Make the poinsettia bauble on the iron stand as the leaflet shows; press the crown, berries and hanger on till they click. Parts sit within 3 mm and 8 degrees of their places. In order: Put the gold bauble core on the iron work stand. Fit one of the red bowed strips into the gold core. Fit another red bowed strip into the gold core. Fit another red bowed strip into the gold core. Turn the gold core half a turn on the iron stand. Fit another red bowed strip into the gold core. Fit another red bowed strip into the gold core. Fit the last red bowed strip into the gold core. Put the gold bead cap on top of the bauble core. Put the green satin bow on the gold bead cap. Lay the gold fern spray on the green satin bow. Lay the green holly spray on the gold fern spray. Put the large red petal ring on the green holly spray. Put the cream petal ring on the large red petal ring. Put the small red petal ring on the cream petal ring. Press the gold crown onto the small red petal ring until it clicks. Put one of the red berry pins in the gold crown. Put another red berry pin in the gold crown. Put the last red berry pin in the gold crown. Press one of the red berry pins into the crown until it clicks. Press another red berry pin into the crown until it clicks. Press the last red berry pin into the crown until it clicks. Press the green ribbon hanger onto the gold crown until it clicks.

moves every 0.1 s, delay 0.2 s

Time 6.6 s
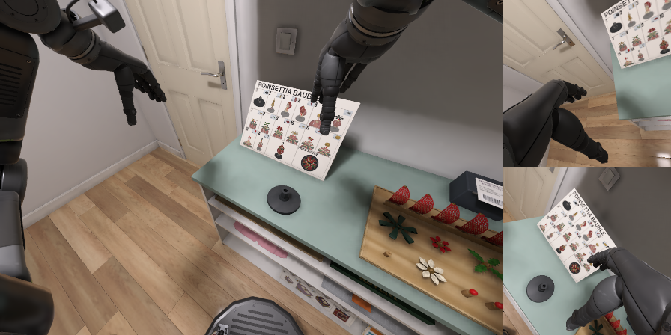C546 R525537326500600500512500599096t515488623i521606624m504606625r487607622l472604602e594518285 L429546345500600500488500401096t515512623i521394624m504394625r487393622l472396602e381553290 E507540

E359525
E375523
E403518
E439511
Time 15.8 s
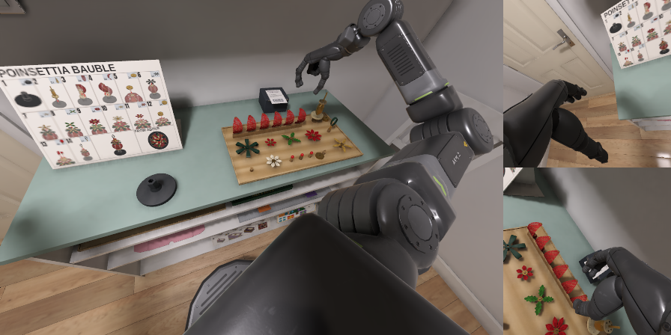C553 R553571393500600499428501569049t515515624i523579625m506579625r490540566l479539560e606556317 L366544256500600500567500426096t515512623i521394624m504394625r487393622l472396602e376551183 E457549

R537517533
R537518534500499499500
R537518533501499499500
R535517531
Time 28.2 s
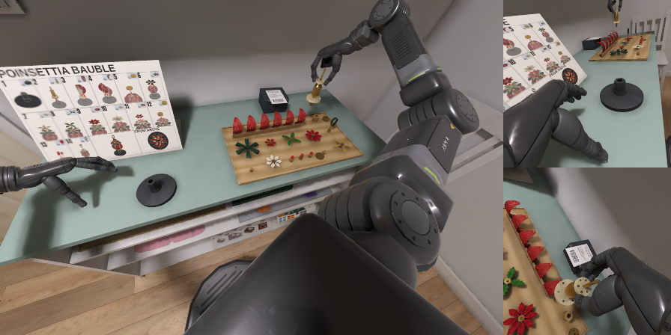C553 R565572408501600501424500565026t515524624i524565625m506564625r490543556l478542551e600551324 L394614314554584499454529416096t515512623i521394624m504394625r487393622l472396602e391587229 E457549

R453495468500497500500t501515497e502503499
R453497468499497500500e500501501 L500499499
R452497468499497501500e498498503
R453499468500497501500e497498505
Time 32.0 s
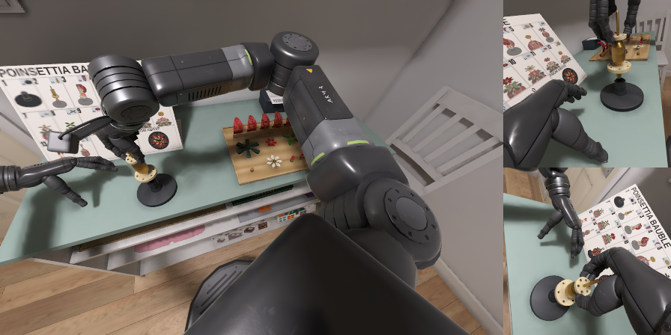C553 R430586321501600502409500541026t515524624i524565625m506565625r490543556l478542551e521539348 L395614314554584499454529416096t515512623i521394624m504394625r487393622l472396602e392587229 E457549

hold
R501499499499500501500
R501500499498499502500
hold
R501501499
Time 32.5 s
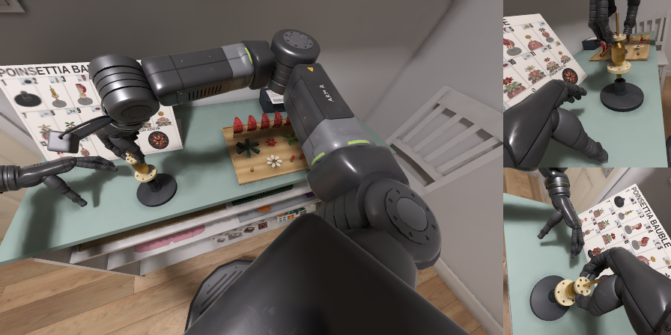C553 R430586321501600502409500541026t515524624i524565625m506565625r490543556l478542551e522538348 L395613314554584499454529416096t515512623i521394624m504394625r487393622l472396602e392587229 E457549

R501502499
R501504499
R501507499
R501511499
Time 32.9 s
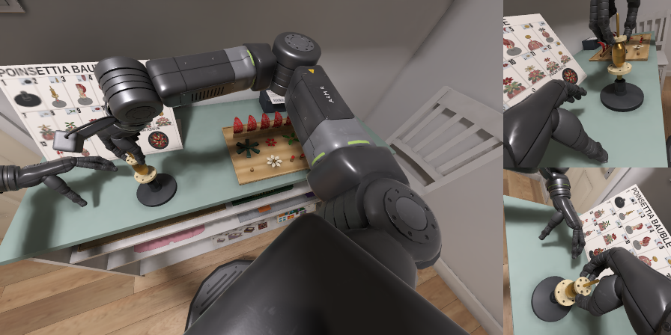C553 R430587320499600501409499541026t515524624i524565625m506565625r490543556l478542551e523539348 L395613314554584499454529416096t515512623i521394624m504394625r487393622l472396602e392587229 E457549

R501513499
R501512500
R501509499
R501505499
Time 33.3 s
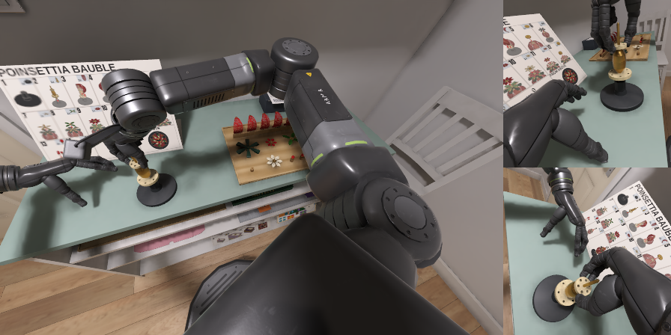C553 R430592320499600501409499541026t515524624i524565625m506565625r490543556l478542551e522542349 L395613314554584499454529416096t515512623i521394624m504394625r487393622l472396602e392587229 E457549

R501502499
hold
hold
Rt501511498i499493499m500496499
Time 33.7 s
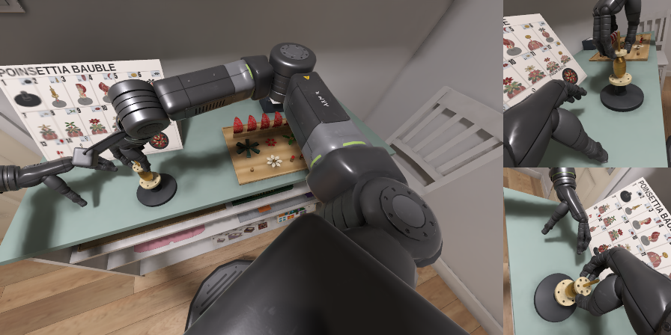C553 R430595320499600501409499541026t515524624i524565625m506565625r490543556l478542551e522544349 L395613314554584499454529416096t515512623i521394624m504394625r487393622l472396602e392587229 E457549

Rt500504499i500498499m500498499
Rt500499500i500501500m500501500
Rt500499500m500501500
Rt500499500i500502500m500502500
Rt500498500i500502500m500502500
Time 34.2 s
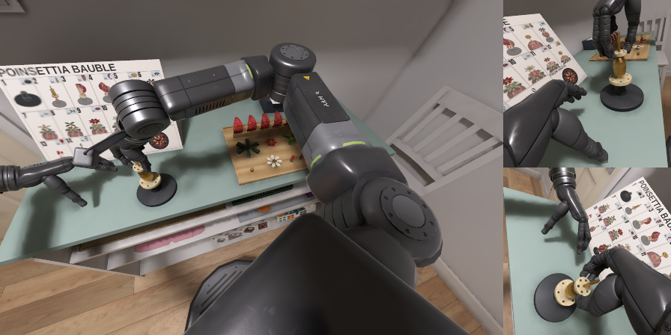C553 R430595320499600501409499541029t515522624i524567626m506566625r490543556l478542551e522544349 L395613314554584499454529416096t515512623i521394624m504394625r487393622l472396602e392587229 E457549

Rt500495500i500507500m500507500r500499501l500499501
Rt500491500i500511500m500512500r500499504l501497503
Rt500494500l500499504
Rr500499507l500499503
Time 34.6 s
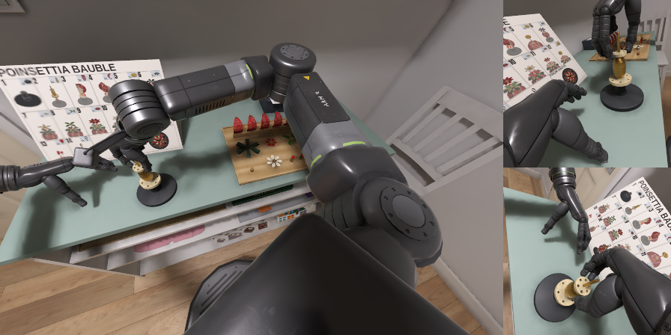C553 R430595320499600501409499541037t515519625i524572626m506571625r490542557l478541551e522544349 L395613314554584499454529416096t515512623i521394624m504394625r487393622l472396602e392587229 E457549

Rl500499505
Rr500499505l501499504
Rl501500504
R502496499m501500500
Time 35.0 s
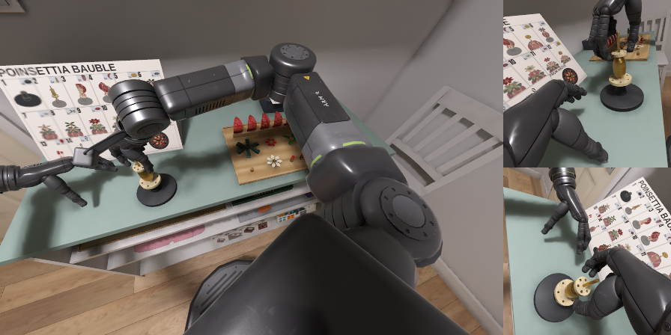C553 R430595320499600501409499541050t515514624i524579626m506579625r490541564l478539557e522544349 L395613314554584499454529416096t515512623i521394624m504394625r487393622l472396602e392587229 E457549

R503491498
R502481498
R501471499e501484498
R501464500e501480497
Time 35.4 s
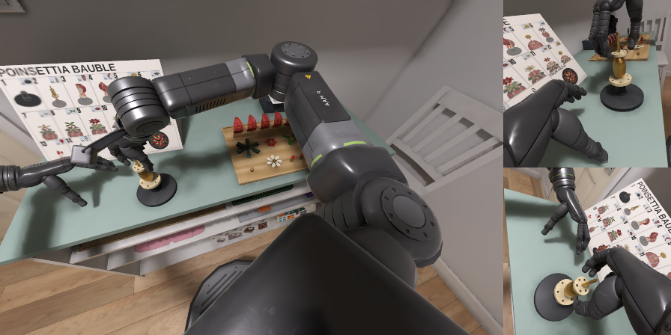C553 R431593320499600500409499541050t515514624i524579626m507579625r490540566l479539559e523543349 L395613314554584499454529416096t515512623i521394624m504394625r487393622l472396602e392587229 E457549

R501462499e502480497
R501470499e501484497
R500480499e498490497
R501491499
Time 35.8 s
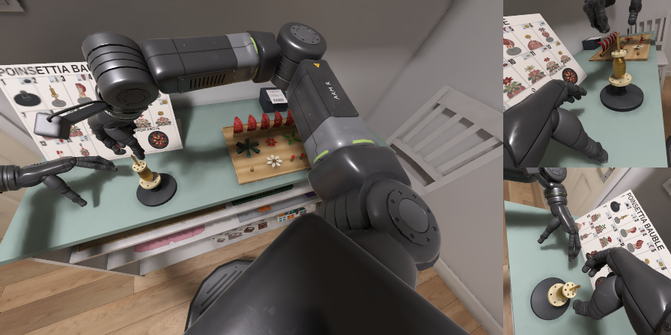C553 R431578320499600501409499541050t515514624i524579626m507579625r490540566l479539559e523536348 L395613314554584499454529416096t515512623i521394624m504394625r487393622l472396602e392587229 E457549

hold
R501499500
hold
hold
Rt500497501i499504501m499496498
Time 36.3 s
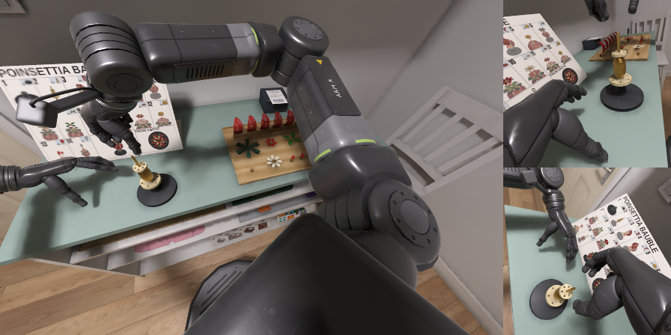C553 R431575320499600501409499541050t515514624i524579626m507579625r490540566l479539559e523533347 L395614314554584499454529416096t515512623i521394624m504394625r487393622l472396602e392587229 E457549

Rt500489501i496513501m498479488
Rt500481500i495518500m499467469
Rt500478498i493519498m500471460
Ri494514497m501486467
Rm501499482
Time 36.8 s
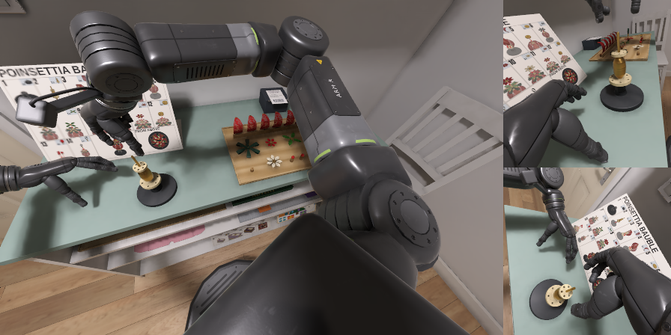C553 R431575320499600501409499541054t515507626i522588627m505565618r490540566l479539559e523533347 L395614314554584499454529416096t515512623i521394624m504394625r487393622l472396602e392587229 E457549

Rm501500491
Ri500501500
Rt500506501i500497501
R505499502501499500500t500512501i500492501m500500499
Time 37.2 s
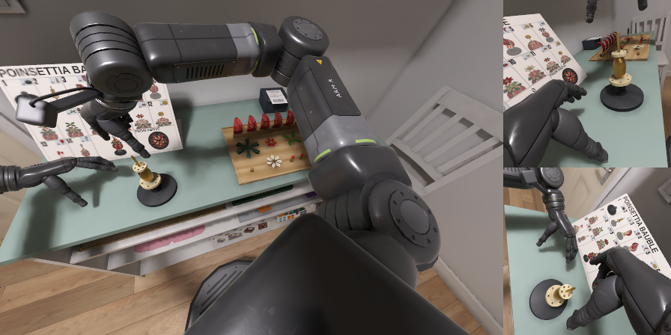C553 R431575320499600501409499541071t515488623i515605624m506545577r490540566l479539559e523533347 L395614314554584499454529416096t515512623i521394624m504394625r487393622l472396602e392587229 E457549

R511499506502498499500t500514500i500488501
R521500512504496498500t500512496i500490500
R531501518506494498500t500511489i500494498
R540503523507493498500t501512484i500493490
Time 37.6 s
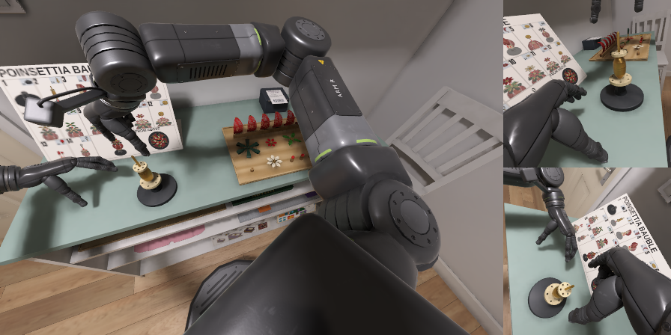C553 R432576321500600502408499540055t515500624i515596627m506544575r490540566l479539559e525534348 L395614314554584499454529416096t515512623i521394624m504394625r487393622l472396602e392587229 E457549

R545505527507492497500t501509487i501488483
R547506528507492497500t501507492i501489484e554508500
R547506528507493498500i501491491
R546506528507493498500t500504499i500497498
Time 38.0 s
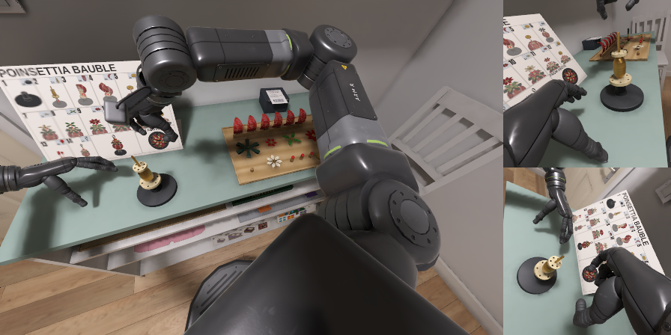C553 R447577331502599511405499530033t516515609i515582616m506544574r490540566l479539559e542537350 L395614314554584499454529416096t515512623i521394624m504394625r487393622l472396602e392587229 E457549

R546508528506493498500t499501500
R546508527506493498500t500503499i501498499m500500499r500500499
R546508527507494499500t500501500i500499500m499500500r499500500
R546508527507494499500i500497500
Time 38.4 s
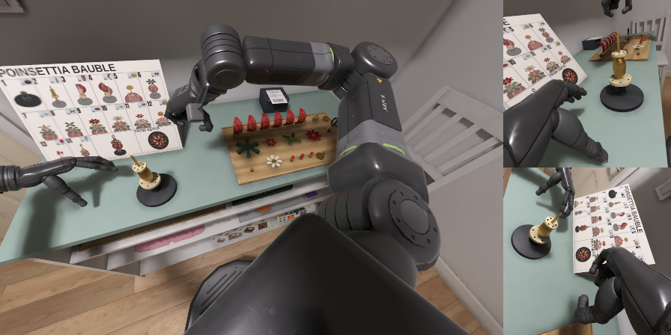C553 R467580343503598521402499520025t516520607i516575608m506544574r490540566l479539559e565542347 L395613314554584499454529416096t515512623i521394624m504394625r487393622l472396602e392587229 E457549

R546507528506494499500t500503500i500495499m500500498r500500498l500500498
R546508528506493499500t500499500i500501500m501500500r500500501l500499500
R546508528507493499500t500499500i500502500r500500501l500500501
R546509528507494499500m500500501
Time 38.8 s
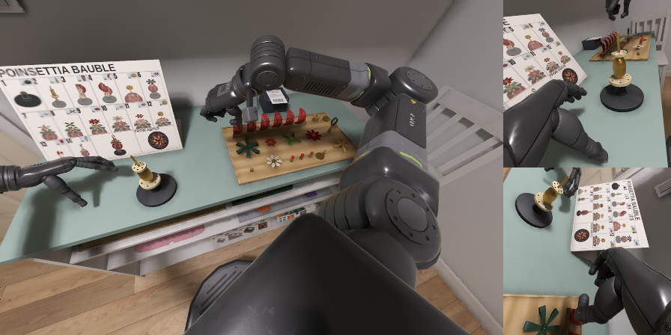C553 R486584355502595530401499511021t516521606i517571607m506544574r490540565l479539559e586548337 L395613314554584499454529416096t515512623i521394624m504394625r487393622l472396602e392587229 E457549

R546508527507494499500
R546509527506493499500e526509471
R547509528507493500500e523510472
R547509528507493500500e519509475
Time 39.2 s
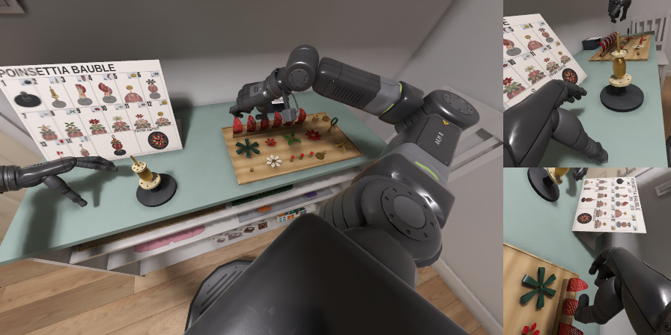C553 R505588368500592539400499502023t516520606i517573607m506544574r490540566l478539560e601552324 L395613314554584499454529416096t515512623i521394624m504394625r487393622l472396602e391587229 E457549

R546508527507494500500e515507478
R546510527507493500500e512507481
R546511527507493500500e509507485
R547510529507493501500e506506489
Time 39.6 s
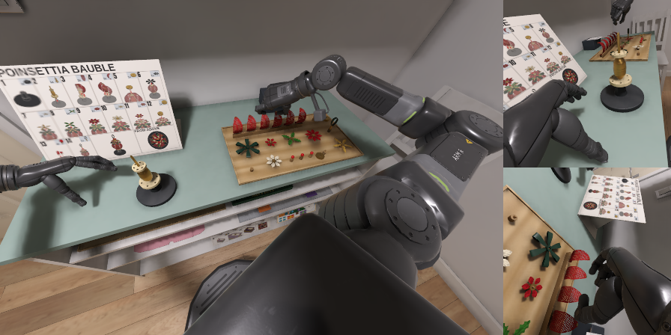C553 R524592380495588547400499492023t516520606i517573607m506544574r490540566l478539560e609556313 L395613315553585499453529416096t515512623i521394624m504394625r487393622l472396602e391587229 E457549

R547510528508493501500e505506492
R546511527508492501500e500508495
R545512527508492501500
R540512525508492501500
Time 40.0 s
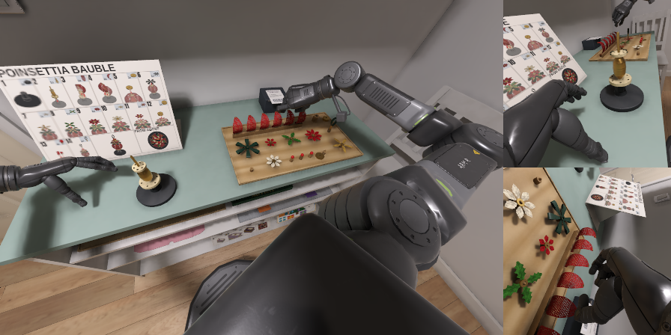C553 R543596392489583555402499482023t516520606i517573607m506544574r490540566l478539560e612558308 L395613314554584499454529416096t515512623i521394624m504394625r487393622l472396602e391587229 E457549

R533512521508493501500
R519509515
R506508510502498500500
R499504504501499499500
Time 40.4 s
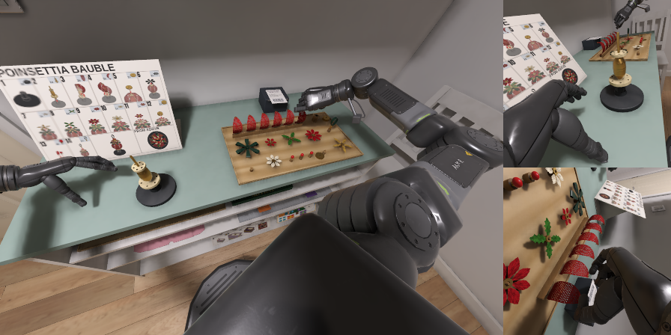C553 R560602403481576562404499471023t516520606i517573607m506544574r490540566l478539560e610561309 L395613314553585499454529416096t515512623i521394624m504394625r487393622l472396602e391587229 E457549

R499501501
hold
hold
hold
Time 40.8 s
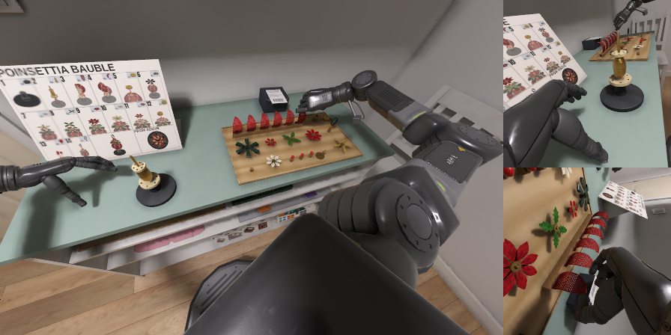C553 R561604406479575563405500469023t516520606i517573607m506544574r490540566l478539560e609561311 L395613314554584499454529416096t515512623i521394624m504394625r487393622l472396602e391587229 E457549

hold
R499498498
R498498498
hold
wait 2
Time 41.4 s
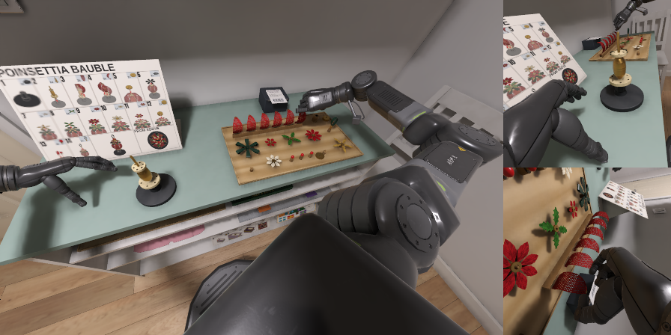C553 R561604406480575563405500470023t516520606i517573607m506544574r490540566l478539560e609561311 L395613314554584499454529416096t515512623i521394624m504394625r487393622l472396602e391587229 E457549

R498501501
R497503503
R497505506499501500500
R497506506
R497505505
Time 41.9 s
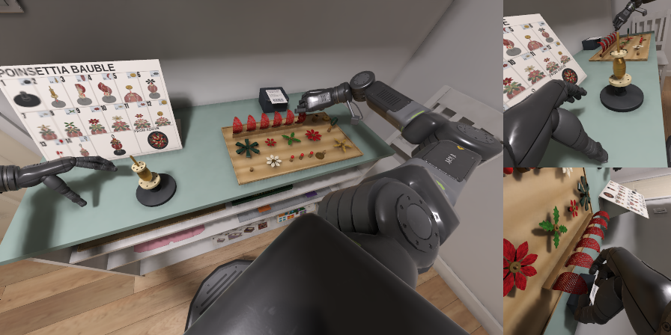C553 R560605407480575563405500469023t516520606i517573607m506544574r490540566l478539560e609560312 L395613314553584499454529416096t515512623i521394624m504394625r487393622l472396602e391587229 E457549

R499504503
R499501501
hold
hold
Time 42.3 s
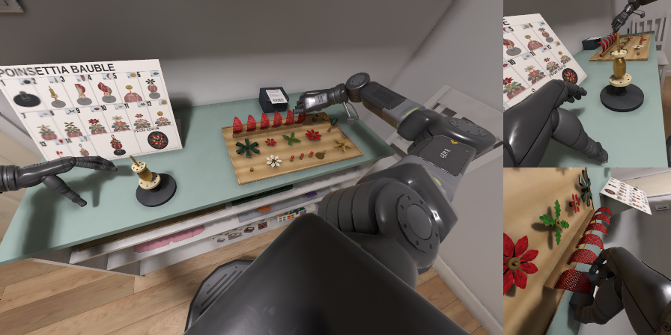C553 R559608409480576562405500470023t516520606i517573607m506544574r490540566l478539560e607559315 L395613314554584499454529416096t515512623i521394624m504394625r487393622l472396602e391587229 E457549

hold
R500499499t500502500i500499500
Rt501505500i500495500
hold
Rt501504500i501495500
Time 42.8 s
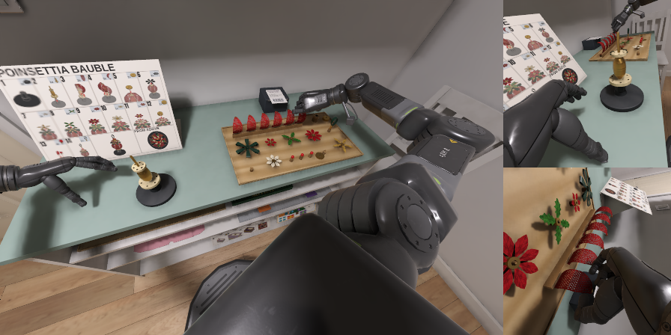C553 R559608410480576562405500470023t516521606i517573607m506544574r490540566l478539560e607559315 L395613314554584499454529416096t515512623i521394624m504394625r487393622l472396602e391587229 E457549

Ri500495500
hold
Rt499498500i500499500
Rt499500499i500499499m500500498r500500498l501500498
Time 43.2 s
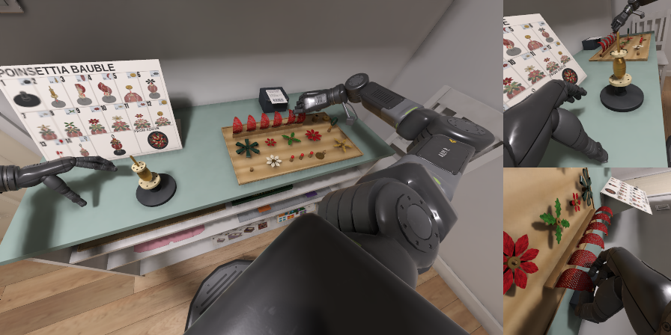C553 R559608410480576562404500470015t517526607i517567608m506544574r490540566l478539560e607559315 L395613314554584499454529416096t515512623i521394624m504394625r487393622l472396602e391587229 E457549

Rt500500499m500500497r500500497
R500497499t500502499i500497499m500500497l501500497
Rm500500497r500500497
R500496498m500500497l500500498
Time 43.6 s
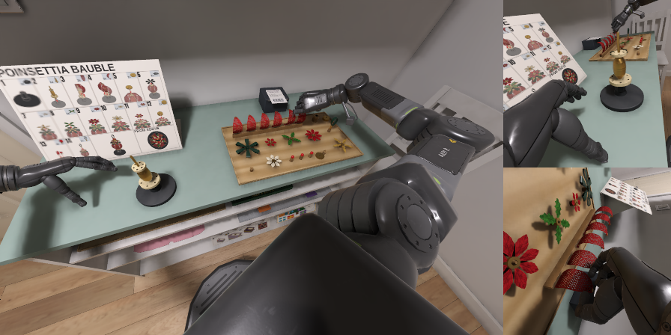C553 R559608410480576562405500470015t517525606i517566607m506544572r490540565l479539558e607559315 L395613314554584499454529416096t515512623i521394624m504394625r487393622l472396602e391587229 E457549

R500496498t500502500i500498500r500501498
R500496499l500501499
R500496499r500501499l500501499
Ri500497499
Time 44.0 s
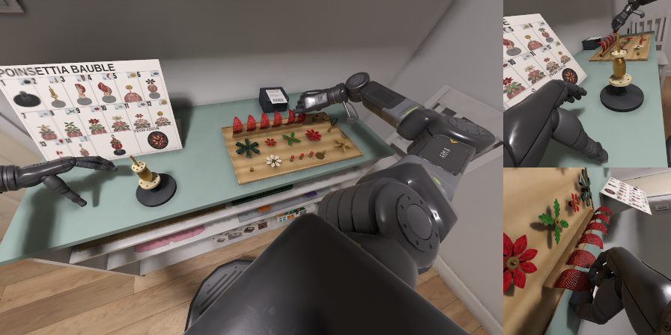C553 R559607409480576562405500470013t517526606i518565607m506544569r490540562l479539556e607559315 L395613314554584499454529416096t515512623i521394624m504394625r487393622l472396602e391587229 E457549

hold
hold
R500496498
R500494498
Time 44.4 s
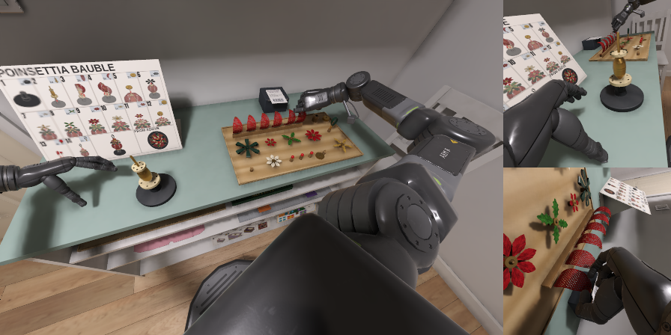C553 R559607410480576562405500470012t517527606i517565608m506544568r490541561l478540555e607559315 L395613314554584499454529416096t515512623i521394624m504394625r487393622l472396602e391587229 E457549

R500491498
R499486498
R499475498
R498465496
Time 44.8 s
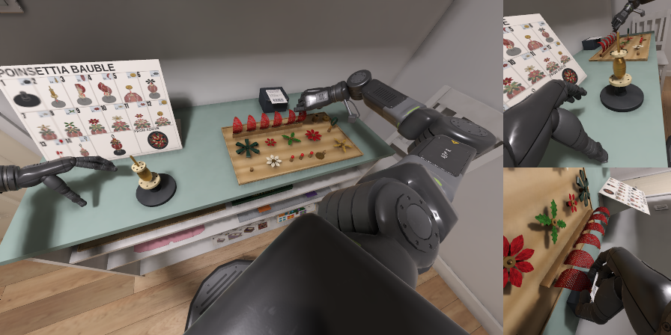C553 R559605409480576562404500470012t517527606i517565608m506544568r490541561l478540555e607559315 L395613314554584499454529416096t515512623i521394624m504394625r487393622l472396602e391587229 E457549

R494455491500498500500
R490451485500496500500
R484452477500494500500e501503497
R478457469500493500500
